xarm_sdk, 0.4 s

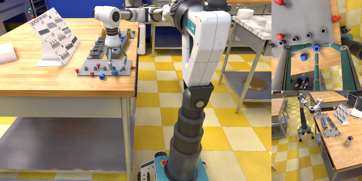R 362 -281 935, 0 0 -100, -65 76 0, 43, tips 0 -28 199, 24 14 199, -24 14 200. Base. Camera 280 666 1438, -2 -83 -56, -100 4 -2
arm.set_servo_cartesian([362.5, -280.9, 935.0, -180.0, -0.1, -139.6])
arm.set_gripper_position(208)
arm.move_thumb(0.0, -28.1, 199.3)
arm.move_index(23.9, 14.2, 199.1)
arm.move_middle(-23.9, 13.5, 199.5)
base.move(0.0, 0.0, 0.0)

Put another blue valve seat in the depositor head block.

arm.set_servo_cartesian([362.7, -280.8, 933.8, -180.0, 0.0, -139.6])
arm.set_gripper_position(172)
arm.move_thumb(0.0, -24.1, 199.2)
arm.move_index(19.9, 12.2, 199.1)
arm.move_middle(-19.9, 11.5, 199.5)
